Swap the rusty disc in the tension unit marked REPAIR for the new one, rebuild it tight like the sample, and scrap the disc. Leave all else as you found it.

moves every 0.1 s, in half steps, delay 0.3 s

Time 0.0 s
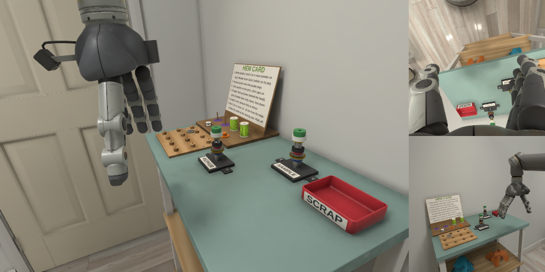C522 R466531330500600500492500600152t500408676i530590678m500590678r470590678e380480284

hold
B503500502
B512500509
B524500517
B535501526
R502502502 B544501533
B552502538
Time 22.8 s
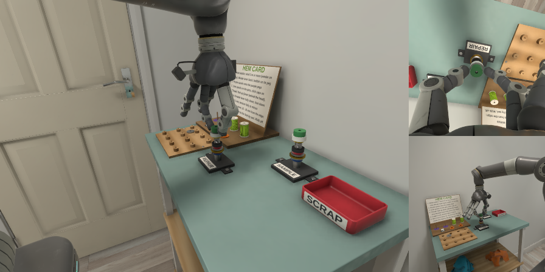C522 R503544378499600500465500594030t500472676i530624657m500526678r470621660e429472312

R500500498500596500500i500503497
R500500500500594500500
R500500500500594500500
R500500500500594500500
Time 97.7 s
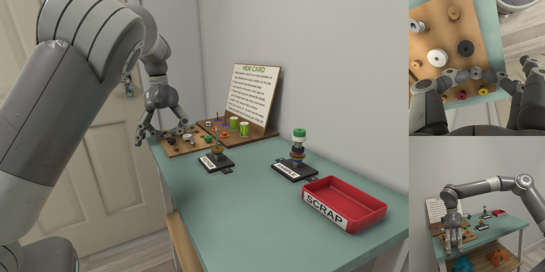C522 R462566422500600500400500497022t500475659i530595676m500520660r470595676e465492323

Rt500498500m500502500
Rt500497500m500503500
Rt500495500i500504498m500506500r500504498
Rt500494500i500516492m500509500r500516491
Ri500517491m500507500r500522487
Ri500516490r500519488
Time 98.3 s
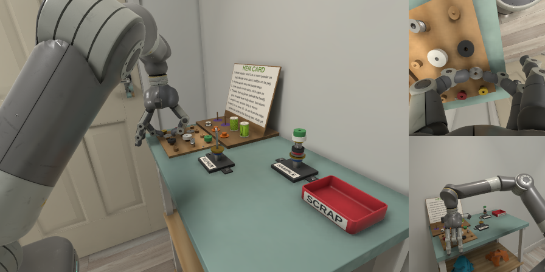C522 R462566422500600500400500497027t500472659i530595676m500523660r470595676e465492323

Rt500499500i500513490r500514490
Ri500512490r500508493
Rr500505495
Ri500505496r500503497
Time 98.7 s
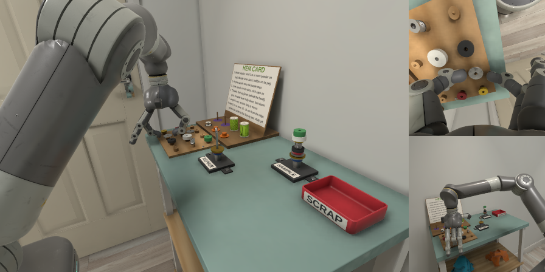C522 R462566422500600500400500497038t500468658i530616664m500530660r470619662e465492323

R500490500
R500472500r500505496
R502448496r500505496
R508422490500502500500r500503497e480482493
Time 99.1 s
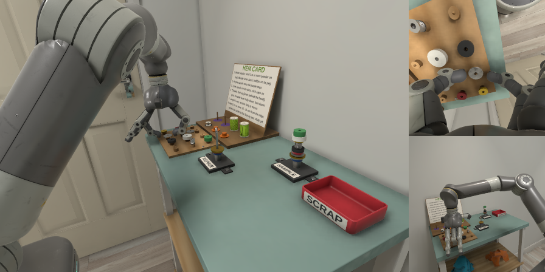C522 R462565422500600500400500497038t500468658i530625657m500530660r470621661e464491323

R521412477500506500500
R538420460498510500500r500502498
R552440444498512500500
R563464433500514500500
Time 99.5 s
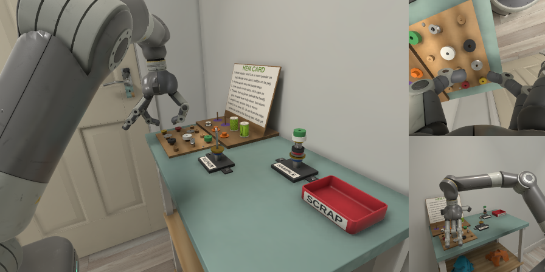C522 R464550419500600501400500498038t500468658i530625657m500530660r470622659e460487320

R569482427500516500500e496486442
R569494425498516500500e500490444
R569500427498516500500e496492448
R569502425498516500500e492492452
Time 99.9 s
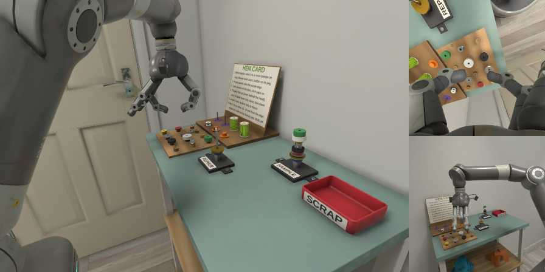C522 R477541405500600501400500509038t500468658i530625657m500530660r470623659e457483309

R571500425498516500500e492494456
R569500425498516500500e494496458
R559512436498514500500e499500464
R544530452498512500500e505504472
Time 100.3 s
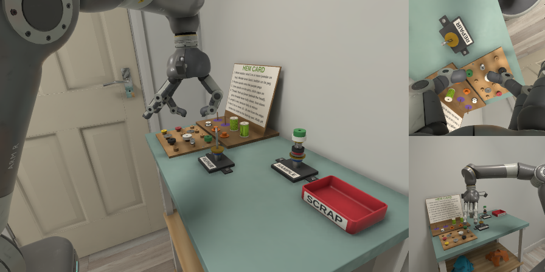C522 R492541389500600501402500521038t500468658i530625657m500530660r470623659e456481297

R527556471e513508477
R512580488500502498500e519512481
R502578498
R498558502
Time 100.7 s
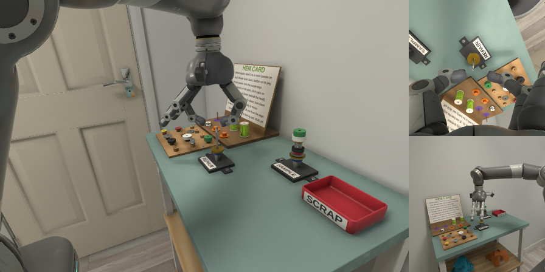C522 R502548378499600500404499529038t500468658i530625657m500530660r470623659e457482290

R498532502500500500500
R500512500
hold
hold
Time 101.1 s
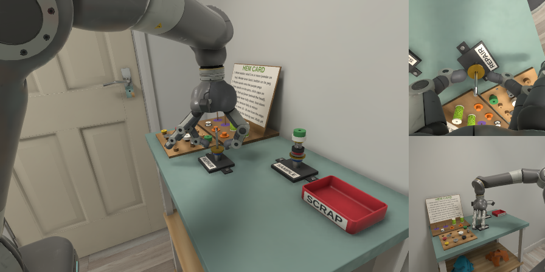C522 R503561378500600500404500529038t500468658i530625657m500530660r470623659e460484289

hold
Rt500509500m500491500r500502498
Rt500502499m500498499
Rt500504498i500496503m500494497r500499500
Rt500498500i500500499m500495500r500502498
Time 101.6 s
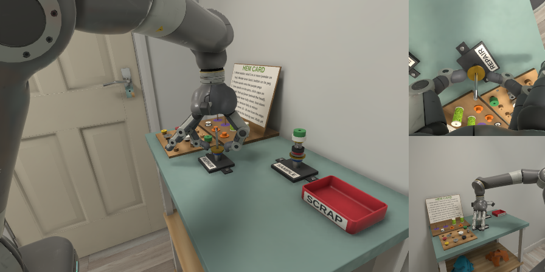C522 R503561378500600500404500529035t500470658i530625657m500528660r470623659e460484289

Rt500498500i500501499m500496501
Rm500497501
Rt500503499i500500501m500498499
Ri500496504m500497498r500501499
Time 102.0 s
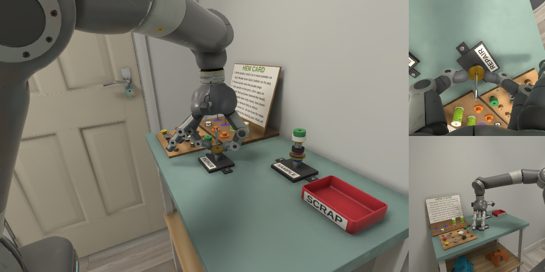C522 R503561378500600500404500529027t500471658i530623658m500522660r470620661e460484289

Rt500505499i500493506m500496498r500499500
Ri500495504m500495498r500499501
R500498500t500505499i500495504m500494498r500499500
R500496500t500505498i500494504m500493497r500500499
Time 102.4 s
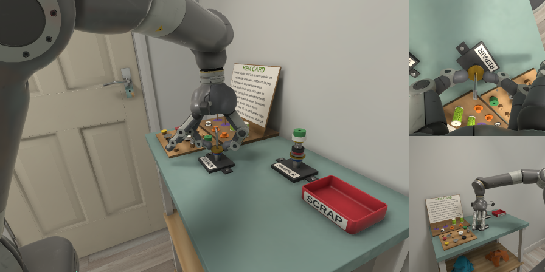C522 R503561378500600500404500529026t500472658i530621660m500522659r470619662e460484289

R500478500t500506498i500494505m500491497r500499501
R500450500t500506497i500494504r500492505
R500432500t500507497i500495503m500490496
R500428500t500508497i500498501m500488495r500494504
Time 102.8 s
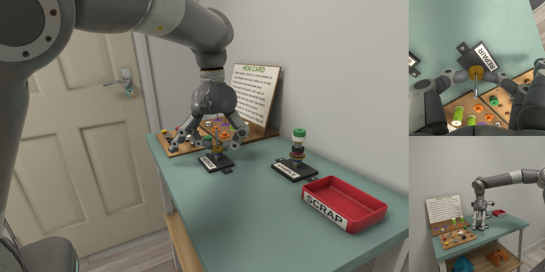C522 R503559378500600500404500529026t500472658i530614665m500522660r470617663e460484289

R500436500i500495503m500488494r500494504e488492510
R500450500t500509496i500494504m500487494r500493504
R496462504i500493504m500486493
R486468509i500495503m500485493r500495503
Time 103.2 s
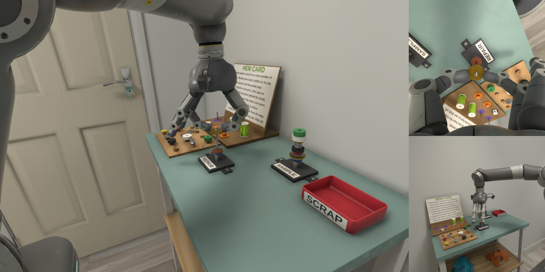C522 R503544378500600500404500529026t500473659i530609669m500522660r470608669e455481291

R463476524t500510495i500496502m500484492r500495503
R434488543i500495502r500495503
R414500556
R406508560i500495502r500497501e487494525
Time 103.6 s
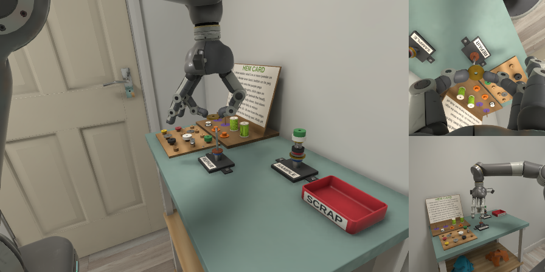C522 R499537380500600500404500529026t500473659i530602673m500522660r470601674e453479293

R414526554e497500522
R426554547
R445580534r500499500
R471598519
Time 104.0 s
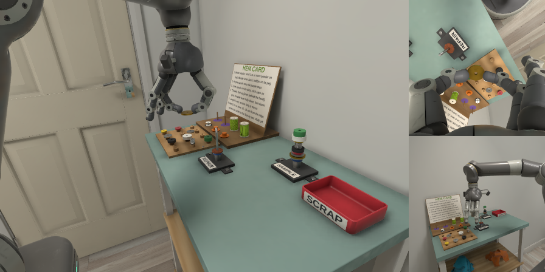C522 R482538391500600500404500529026t500473659i530597675m500522660r470596676e450478298

R490594506
R498572502
R500544500
R500518500
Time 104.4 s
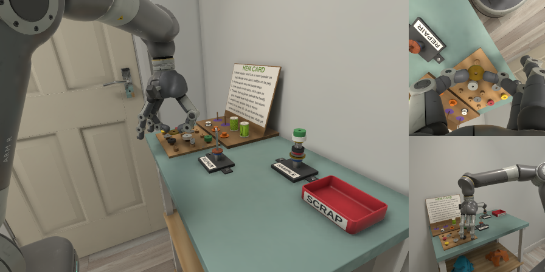C522 R472556397500600499404501529026t500473659i530596676m500522660r470595676e452479301

hold
R502500498e508504496
R502500498
hold
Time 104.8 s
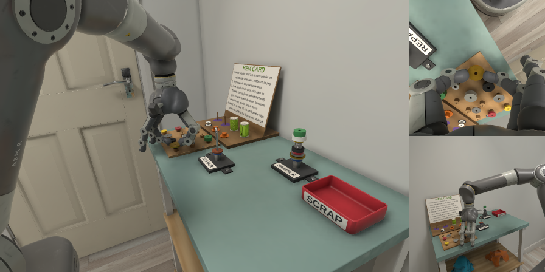C522 R471564398500600500404500529026t500473659i530596676m500522660r470595676e456481301

R500500500
R500504500
R502508498
R500508500
R500506500
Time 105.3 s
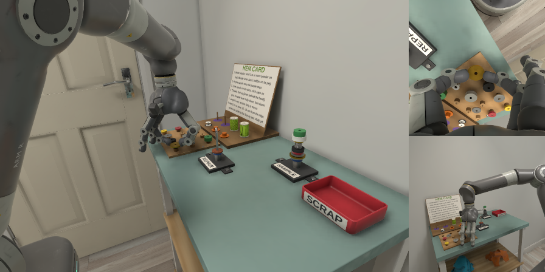C522 R472564398500600500404500529026t500473659i530596676m500522660r470595676e457482301

hold
hold
hold
Rt500505498m500492497
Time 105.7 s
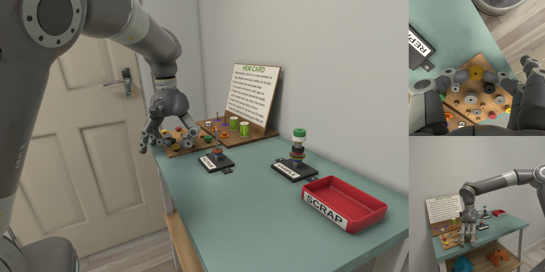C522 R472566398500600500404500529026t500473659i530596676m500522660r470595676e457482301

Rt500501500m500499500
Rt500498500m500501500
Rt500497500m500503500
Rt500496500m500504500
Rt500499500i500514493m500504500r500514493
Rt500500499i500520488r500517491
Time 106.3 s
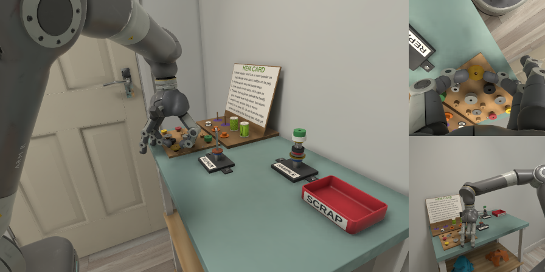C522 R472566398500600500404500529028t500472659i530596676m500523661r470595676e457482301

Rt500501499i500519488r500516490
R500488500i500515489r500516489
R500468500i500510493r500513491
R504442496500510500500i500507495r500509493
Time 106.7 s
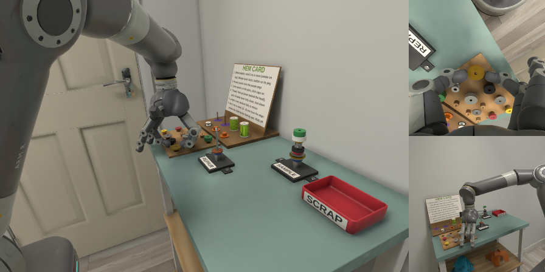C522 R472566398500600500404500529033t500470658i530610668m500526661r470609669e457482301

R510418494500530500500i500503497
R516418489500550500500i500501499r500502498
R521440487500568500500i500503498
R525460485500578500500i500503497r500502498e470488503
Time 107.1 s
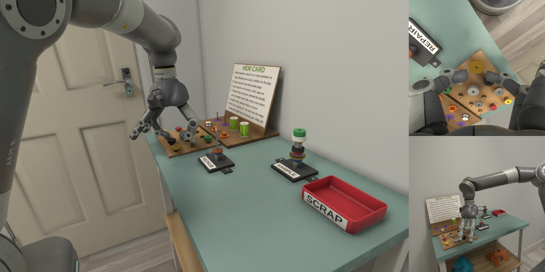C522 R473554397500600500408500539032t500471658i530623658m500527661r470623659e452479300

R525472483498580500500r500503497e476490503
R525482483498578500500i500501499e478490505
R525488485500578500500e480492503
R525490483500578500500
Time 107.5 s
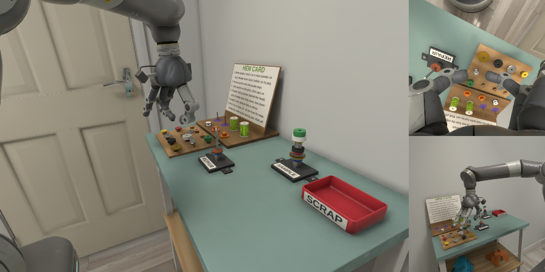C522 R478543393500600500443500582032t500471658i530624657m500527661r470622659e444476301

R525492483500578500500
R525496483500580500500
R525498483500578500500
R525498485500578500500
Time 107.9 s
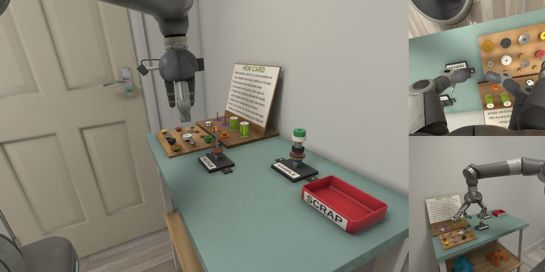C522 R483541390500600500493500600032t500471658i530625657m500527661r470622659e441474301

R525500485500578500500
R525500483500578500500e498500500
R525500483500580498500e500500498
R525500483500580498500
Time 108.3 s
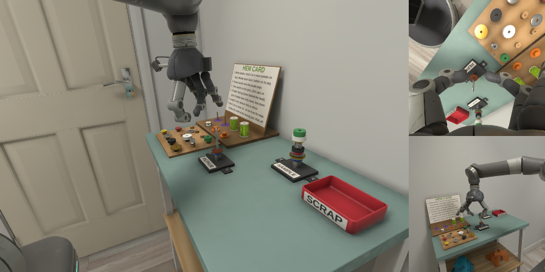C522 R489541386500600500558500582032t500471658i530625657m500527661r470622659e437473302

R525500485500578500500
R525498485500578500500
R527500483500578500500
R525502483500578500500
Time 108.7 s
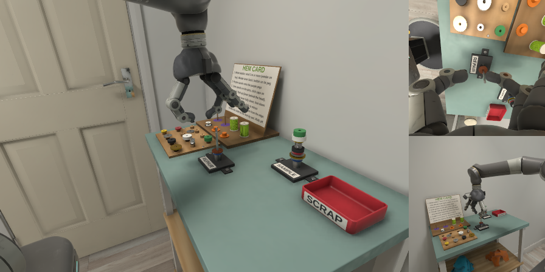C522 R495541383500600500594500533032t500471658i530625657m500527661r470622659e437473303

R525504485500580500500
R521512487500574500500
R519526487500560498500
R514550491500540498500
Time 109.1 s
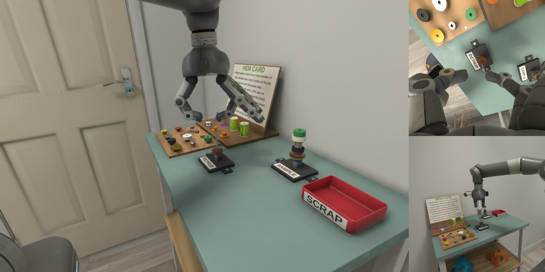C522 R501541379500600500596500473032t500471658i530625657m500527661r470622659e438473303

R506580496500518500500e512504494
R502586498e516504493
R500566500e512504496
R498536500
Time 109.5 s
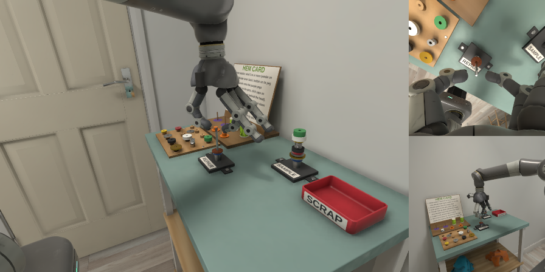C522 R503550377500600500583500444032t500471658i530625657m500527661r470622659e438474304

R500514498
hold
hold
hold
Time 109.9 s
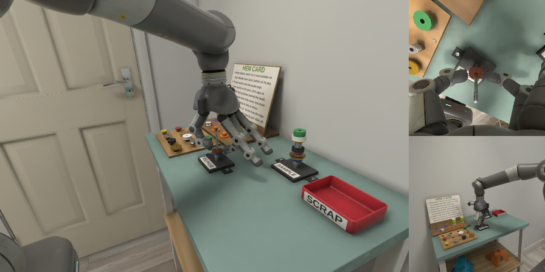C522 R504562377500600500583500444032t500471658i530625657m500527661r470622659e441475303

Rt500508500m500491499r500503497
Rt500501500m500498499r500502498
Rt500504499i500496503m500494497r500501499
Rt500498500i500500501m500495500r500503497
Ri500501499m500496501
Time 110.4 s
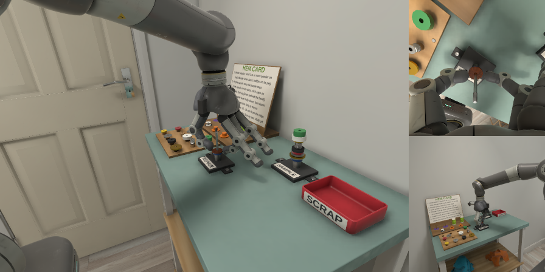C522 R504562377500600500583500444025t500474658i530625657m500523660r470622660e441475303

Rt500499500m500500501
Rt500504498i500497503m500496497r500502498
Rt500505499i500495505m500496498r500499500
Rt500505499i500493506m500495498r500499501
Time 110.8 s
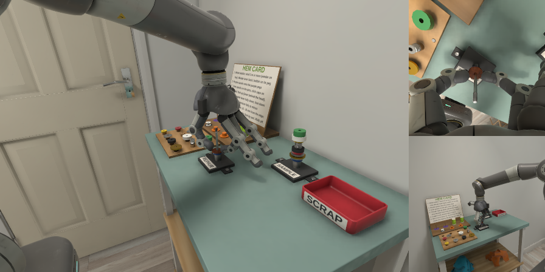C522 R504562377500600500583500444023t500473658i530624657m500519660r470621661e441475303

Rt500506499m500494498r500499501
R500498500t500506498i500496503m500493497
R500496500i500495504m500491496r500499501
R500476500t500507497i500494504m500490495r500498502
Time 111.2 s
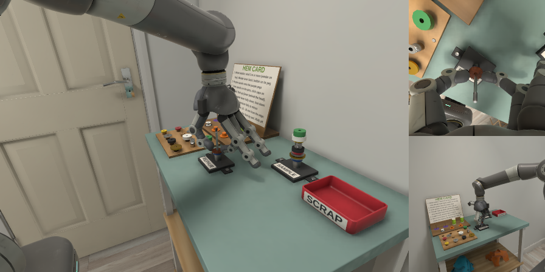C522 R504562377500600500583500444022t500474658i530617663m500519660r470617664e441475303

R500446500
R500428500t500508497i500496502m500489495r500497502
R500424500t500508496i500494503m500488494r500498501
R500432500t500509496i500493504m500487494r500499501
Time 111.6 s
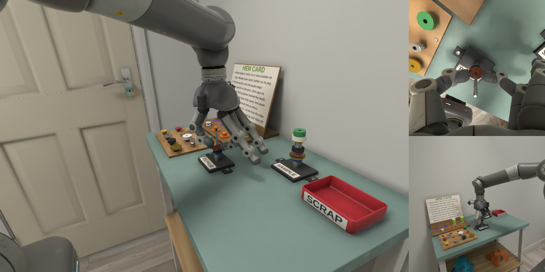C522 R504556377500600500583500444022t500475658i530611668m500520660r470615666e440474303

R500446500t500509495i500492504m500486493r500501499
R504462498t500510495i500493504r500501499
R512468490i500494503m500485492
R531476471i500495503r500501499
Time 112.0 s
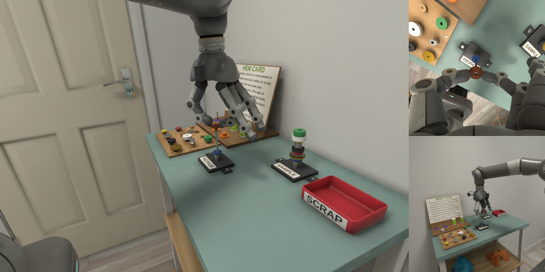C522 R503541377500600500583500444022t500475659i530604672m500520660r470609670e437473304

R556490448
R575500431498500500500
R581500425i500498501r500504497e539514480
R583500425498500500500e545516480
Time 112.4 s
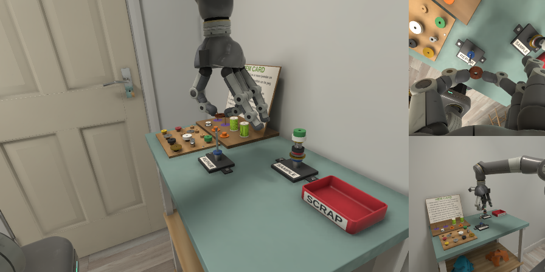C522 R511536371500600500583500444022t500475659i530597675m500520660r470604673e439474303

R583500423498500500500e545518484
R581500425496500500500e545520486
R581500423e549524486
R581504425
